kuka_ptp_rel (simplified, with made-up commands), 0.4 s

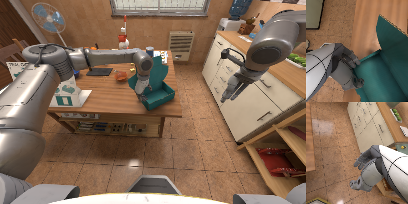R joints 125 86 -118 122 -88 78 -81, 469 -305 252, -18 18 -97, 68 -69 -26, 43, tips 14 22 134, 25 80 136, 6 81 135, -11 81 132. L joints 86 42 -82 86 -87 83 11, 627 59 120, 40 -42 -82, 51 -64 57, 43, tips 14 -21 134, 25 -80 135, 6 -80 135, -11 -81 131. Torso joints 633. Base. Head 2 47. Camera 135 2 571, 67 3 -74, 4 -100 0

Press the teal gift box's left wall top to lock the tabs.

R: PTP_REL {A1 -0.02, A2 0.03, A3 -0.02, A4 -0.03, A5 -0.01, A6 -0.03, A7 -0.05}
L: PTP_REL {A1 -1.62, A2 -0.28, A3 -0.48, A4 -0.07, A5 -1.35, A6 -1.61, A7 -4.19}
L: GRIP(42.8)
